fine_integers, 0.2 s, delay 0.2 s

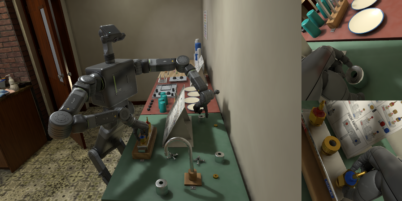R 275 -118 109, -1 0 -100, 45 89 0, 18, tips 14 24 124, 15 69 126, 6 46 63, -10 42 56, -22 42 51. L 441 383 63, 9 17 -98, 88 -47 0, 40, tips 15 -9 124, 15 -85 125, 6 -44 74, -10 -40 66, -21 -39 60. Base. Camera 978 -911 747, -57 74 -36, 81 57 -11
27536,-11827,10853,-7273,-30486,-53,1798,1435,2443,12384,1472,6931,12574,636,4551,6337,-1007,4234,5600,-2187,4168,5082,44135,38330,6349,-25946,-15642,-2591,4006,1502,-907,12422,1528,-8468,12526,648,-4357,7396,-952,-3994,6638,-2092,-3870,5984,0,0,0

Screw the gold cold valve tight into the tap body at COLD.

27309,-12072,10841,-7471,-30538,64,2166,1432,2118,12401,1481,7164,12517,636,4551,6437,-1056,4187,5657,-2112,4086,5145,44078,38315,6376,-25938,-15638,-2601,4037,1514,-878,12423,1530,-8485,12526,649,-4345,7327,-954,-4000,6637,-2069,-3864,5988,-15,6,-1
